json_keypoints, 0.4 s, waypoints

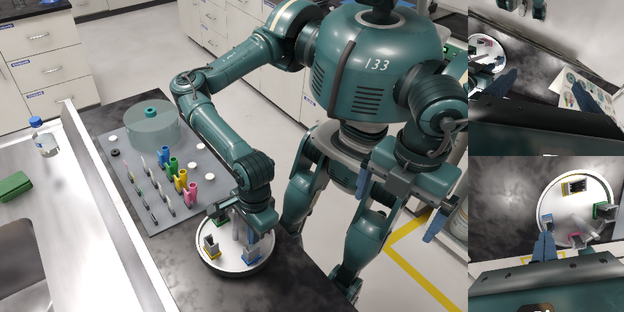R 430 23 117, 0 0 -100, -15 -99 0, 0. L 334 249 325, 0 0 -100, 0 100 0, 110. Base. Camera 771 355 797, -49 -55 -67, -73 68 -3
{"right": {"points": [430.3, 23.1, 237.5, 431.5, 33.2, 117.5, 428.5, 13.3, 117.5]}, "left": {"points": [334.0, 249.3, 444.8, 334.0, 314.3, 324.8, 334.3, 184.3, 324.8]}, "base": [0.0, 0.0, 0.000]}

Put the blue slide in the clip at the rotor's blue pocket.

{"right": {"points": [430.2, 23.2, 226.5, 431.4, 33.2, 106.5, 428.3, 13.4, 106.5]}, "base": [-0.1, -0.1, 0.000]}
